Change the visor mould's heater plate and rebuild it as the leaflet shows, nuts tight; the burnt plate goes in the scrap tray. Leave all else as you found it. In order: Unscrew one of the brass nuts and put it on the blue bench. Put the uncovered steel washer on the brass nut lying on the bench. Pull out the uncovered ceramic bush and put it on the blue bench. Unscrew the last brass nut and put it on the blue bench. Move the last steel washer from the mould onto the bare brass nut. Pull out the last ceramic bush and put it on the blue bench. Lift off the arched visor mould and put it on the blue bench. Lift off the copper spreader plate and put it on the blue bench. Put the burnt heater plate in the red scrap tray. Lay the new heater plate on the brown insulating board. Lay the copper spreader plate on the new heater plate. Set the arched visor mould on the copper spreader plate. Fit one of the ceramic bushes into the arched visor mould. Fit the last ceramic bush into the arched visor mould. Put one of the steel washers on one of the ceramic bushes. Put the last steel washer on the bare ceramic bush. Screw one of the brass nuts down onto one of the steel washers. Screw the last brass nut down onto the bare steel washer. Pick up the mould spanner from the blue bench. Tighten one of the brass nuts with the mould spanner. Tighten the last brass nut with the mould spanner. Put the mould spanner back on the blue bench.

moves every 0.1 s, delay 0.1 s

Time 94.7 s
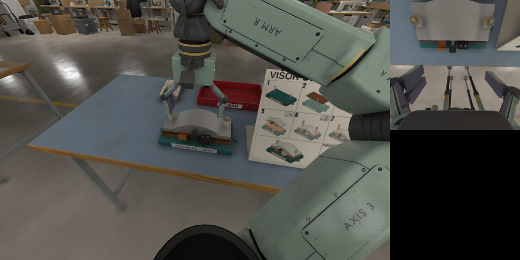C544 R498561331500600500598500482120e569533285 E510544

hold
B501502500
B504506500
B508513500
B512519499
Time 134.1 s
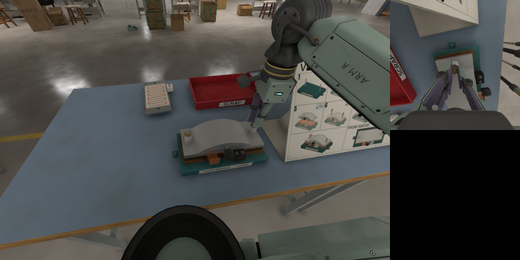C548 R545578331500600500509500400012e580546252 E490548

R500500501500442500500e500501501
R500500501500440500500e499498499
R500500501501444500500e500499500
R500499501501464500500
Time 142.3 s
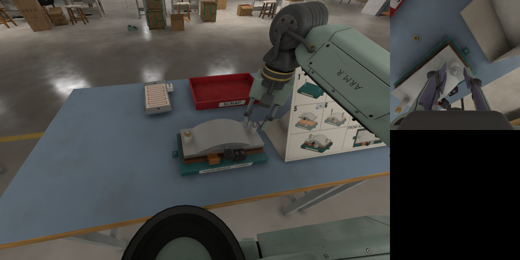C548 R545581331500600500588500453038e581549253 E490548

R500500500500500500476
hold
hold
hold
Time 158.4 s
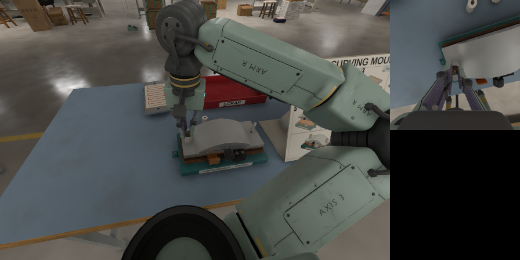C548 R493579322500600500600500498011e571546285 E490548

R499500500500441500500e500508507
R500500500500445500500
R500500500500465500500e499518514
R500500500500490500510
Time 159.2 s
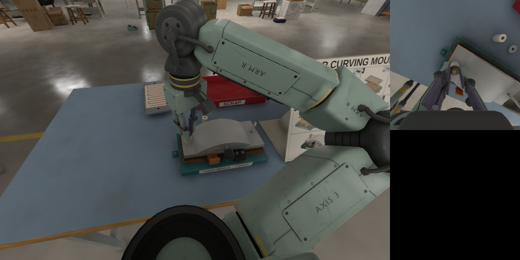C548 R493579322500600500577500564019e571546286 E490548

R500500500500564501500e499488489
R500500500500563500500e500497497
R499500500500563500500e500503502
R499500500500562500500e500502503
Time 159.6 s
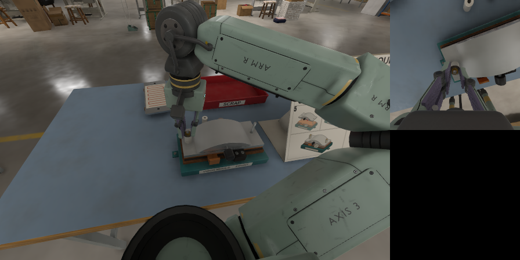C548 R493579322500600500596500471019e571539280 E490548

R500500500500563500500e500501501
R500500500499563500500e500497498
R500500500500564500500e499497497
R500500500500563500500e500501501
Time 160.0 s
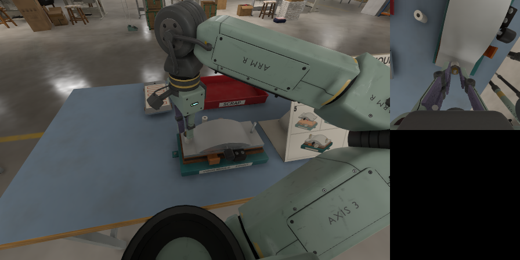C548 R493579322500600500539500408019e570539280 E490548

R500500500500563500500e500503502
R499500501500563500500e501501501
R499500501500563500500e499498500
R500500501500564500500e500499500
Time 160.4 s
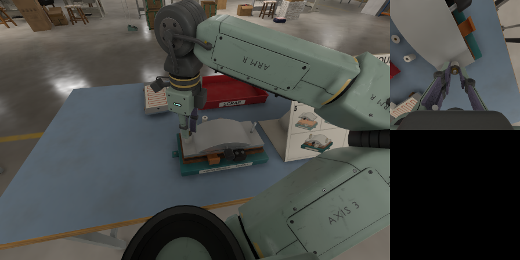C548 R493579322500600500454500411019e570539280 E490548

R500500500499563500500e500499500
R500500500500562500500e501500499
R500500500500562500500e501503501
R501500500500562500500e501503501
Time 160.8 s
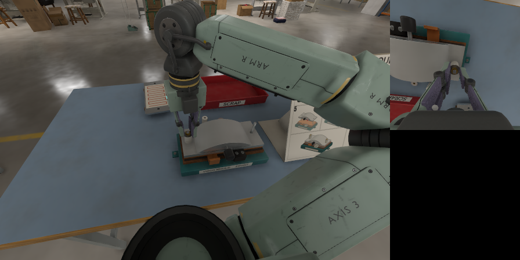C548 R493579322500600500402500480019e570539280 E490548

R501500501500563500500e501501500
R500500501500563500500e500498498
R500500500500562500500e500497497
R500500500499564500500e500500500
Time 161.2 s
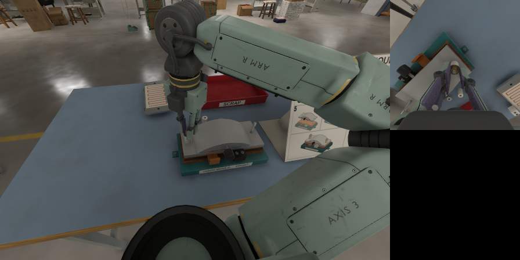C548 R493579322500600500416500554019e570539280 E490548

R500500500499563500500e501501501
R500500500500559500500e501502501
R500500500500537500500e501501500
R500500499500515500500
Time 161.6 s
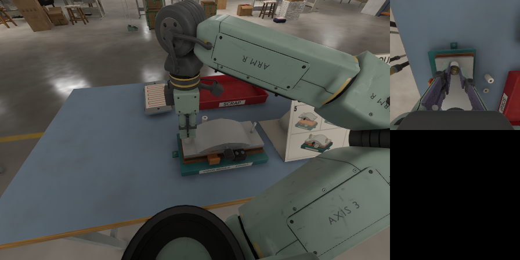C548 R493579322500600500488500599019e570539280 E490548

R500500500500503500500
hold
R500500500500496500489
R500500500500475500500
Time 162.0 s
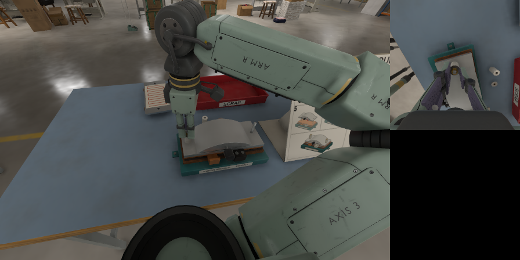C548 R493579322500600500512500599019e570539280 E490548

R500500500500452500500e502518515
R500501500500440500500e502521517
R500500500500438500500e501510508
R500500500500437500500e500503503
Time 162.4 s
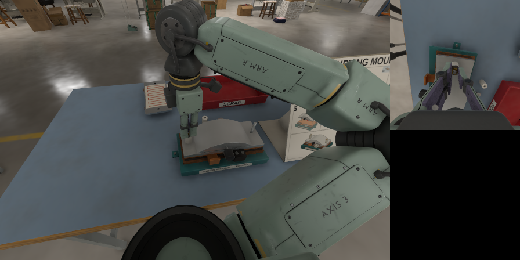C548 R493579322500600500468500595013e571545285 E490548

R500500500500436500500e499499500
R500500500501437500490e500502501
R499500500501437500500e500500500
R499500500501436500500e500499499
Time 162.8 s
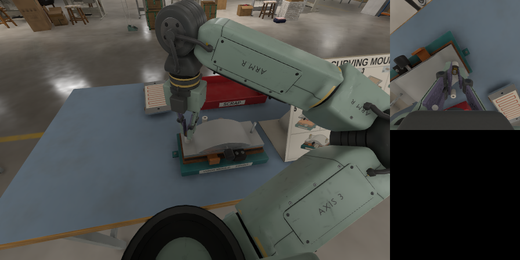C548 R493579322500600500403500525012e571546286 E490548

R500500500500436500500e500500500
R500500500500436500500e500501501
R500500500500437500500e500502502
R499500500500437500500e501498498
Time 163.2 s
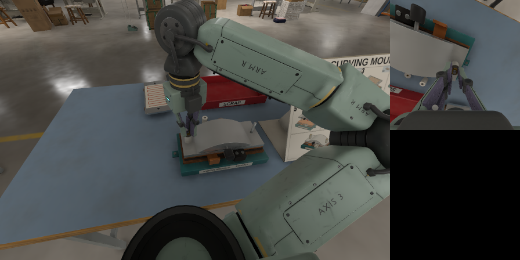C548 R493579322500600500414500450012e571546286 E490548

R499500500500437500500e500498498
R499500500500437501500e500500499
R500500500500437501500e501503501
R500500500500437501500e501502501
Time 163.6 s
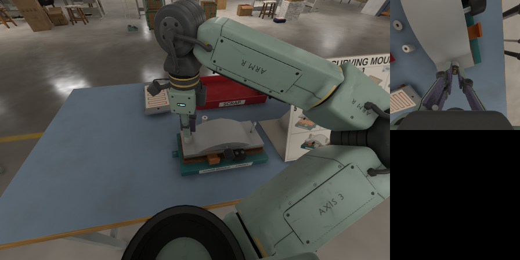C548 R493579322501600500485500401012e571546286 E490548

R499500500501436500500e500501501
R499500500501438500500e500500499
R499500500500437500500e500500500
R499500500500437500500e500496497
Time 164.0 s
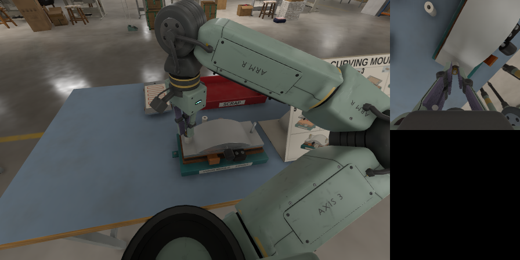C548 R493579322500600500567500426012e571546286 E490548

R500500500500436501500e500497497
R500500500500437501500e500500499
R500500500500436500500e500508506
R499500500500436500500e500510509
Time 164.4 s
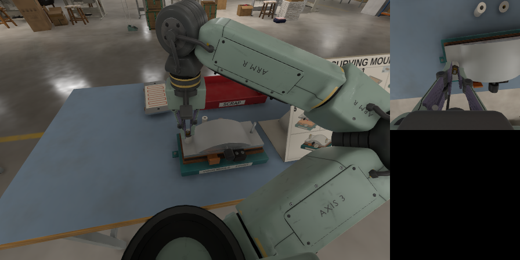C548 R493579322500600500600500504012e571546285 E490548

R499500500500440500500e499514512
R499500500500461500500
R500500500500487500510
R500500500500522500507e501485488
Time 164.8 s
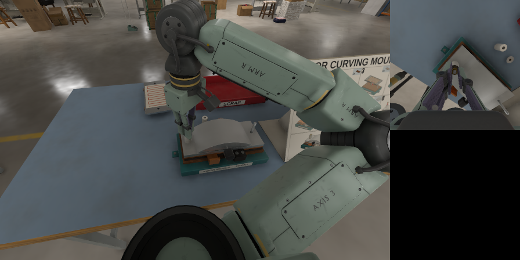C548 R493579322500600500563500578012e571550289 E490548

R500500499500548500500
R500500499500562500500
R500500500500562501500e498477480
R500500500500564501500e499489489
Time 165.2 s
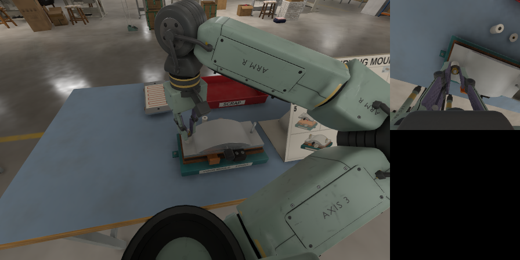C548 R493579322501600500592499540019e571542282 E490548

R500500500499563500500e500499499
R500500500499564500500e501503502
R499500500500563500500e501503502
R499500500500563500500e500501501
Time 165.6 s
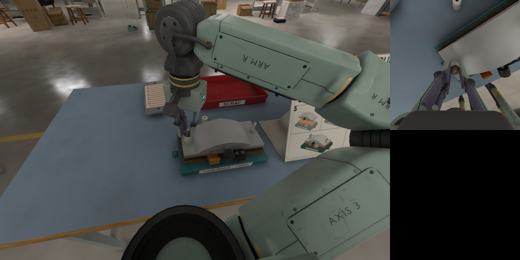C548 R493579322500600500589500454019e570539280 E490548

R499500500500564500500e500499500
R500500500500564500500e500502502
R500500500500563500500e500502502
R500500500500562500500e500500500
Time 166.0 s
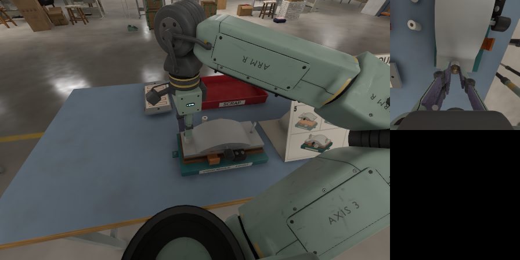C548 R493579322500600500519500402019e570539280 E490548

R500500501500562500500e499497498
R500500500499563500500e500497497
R500500501499564500500e500500501
R500500501500564500500e501502501
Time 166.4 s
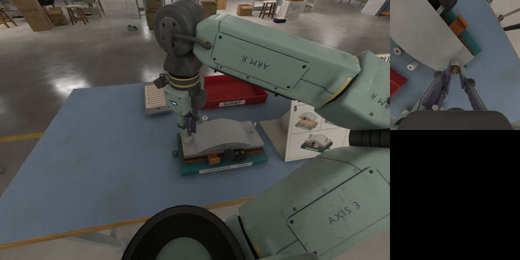C548 R493579322500600500437500422019e570538280 E490548

R500500501500564500500e501501500
R500500500500564500500e500499498
R500500500500563500500e500500500
R500500500500564500500e501503502
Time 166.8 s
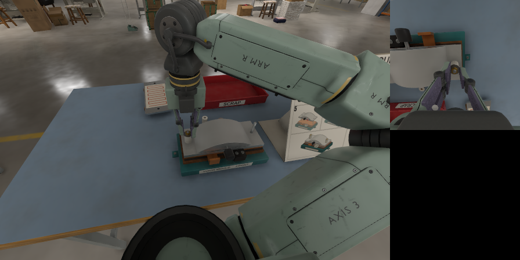C548 R493579322500600500400500500019e570538280 E490548

R500500500500562500500e501502502
R501500500500562500500e500501500
R501500500499564500500e500499499
R500500500499564500500e500498498
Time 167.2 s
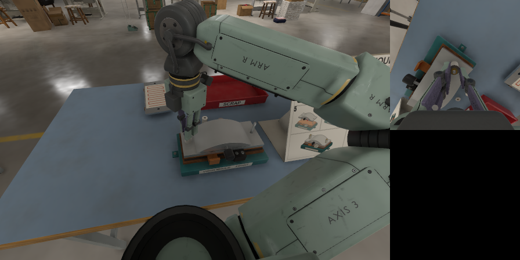C548 R493579322500600500437500577019e570539280 E490548

R500500500500559500500e500500500
R500500500500539500500e501503502
R500500500500516500500
hold
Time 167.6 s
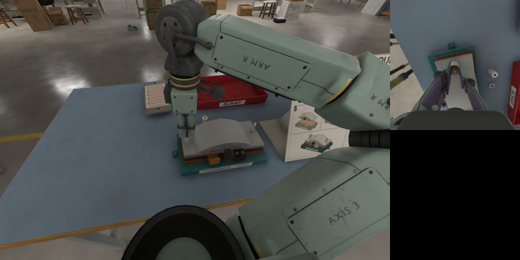C548 R493579322500600500509500600019e571539280 E490548

R500500500500500500500
R500500500500496500489
R500500500500475500500
R500500500500452500500e502516513
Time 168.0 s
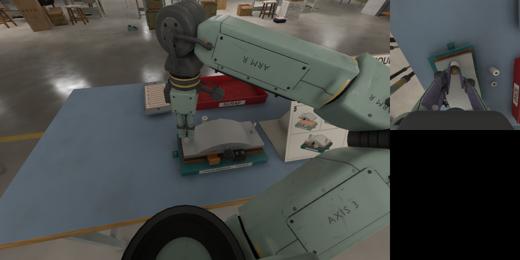C548 R493579322500600500510500600019e571540281 E490548

R500500500500440500500e501515512
R500500500500437500500e500510508
R500500500500437500500e500506505
R500500500501436500500e500503502
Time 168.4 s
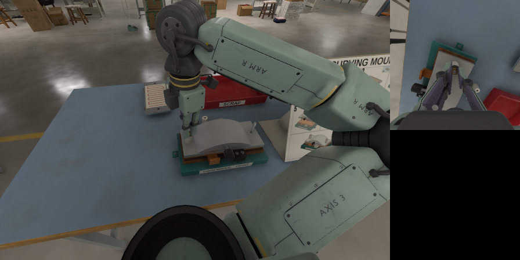C548 R493579322500600500449500586012e571546285 E490548

R500500500501436500500e500501501
R500500500500438500500e500500500
R500500500500437500492e500499500
R500500500501436500500e499497498
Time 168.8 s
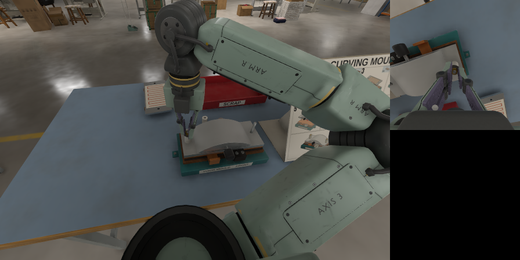C548 R493579322500600500400500503012e571546286 E490548

R500500500501436500500e500496497
R500500501500438500500e500498498
R500500501500437500500e500501501
R500500501501438500500e500503502
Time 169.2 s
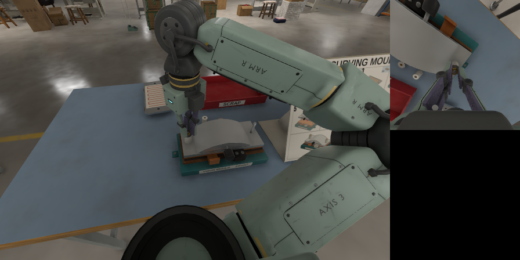C548 R493579322500600500427500431012e571545286 E490548

R500500501501436501500e501503501
R500500501501437501500e500504502
R499500501500436500500e501500500
R499500501501437500500e500497498
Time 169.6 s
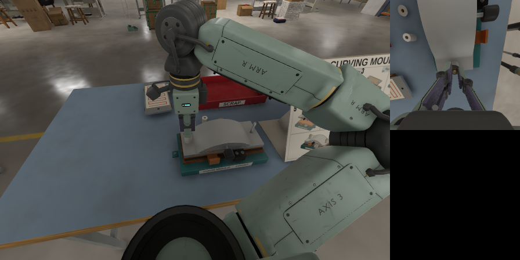C548 R493579322500600500518500402012e571547286 E490548

R499500501501438500500e500497498
R499500501500438501500e500499499
R499500501500438501500e500501500
R499500500500436501500e500502501
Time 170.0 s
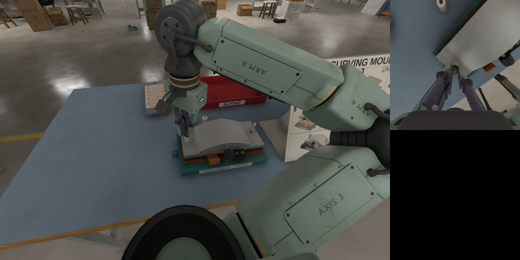C548 R493579322501600500582499442012e571546286 E490548

R499500500501436501500e500502501
R499500500501436501500e500507505
R499500500500437500500e500507506
R499500500500442500500e499514512
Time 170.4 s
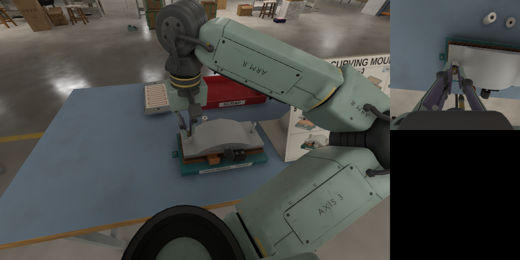C548 R493579322500600500592500538012e571547286 E490548

R499500500500461500500
R499500500500488500510
R499500499500521500508
R500500499500547501500e501471474
